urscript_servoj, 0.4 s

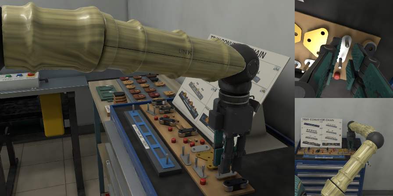R joints 132 38 38 81 -54 -76 16, 850 -367 1013, -1 -1 -100, 13 -99 0, 20. Torso joints 535. Camera 568 -935 1400, 15 92 -35, 99 -17 -1
servoj([2.2983, 0.6585, 0.6617, 1.4081, -0.9399, -1.3262, 0.2767])
rq_move(209)
set_torso([0.535])

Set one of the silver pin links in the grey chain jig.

servoj([2.2908, 0.6575, 0.6559, 1.4146, -0.9418, -1.3098, 0.2800])
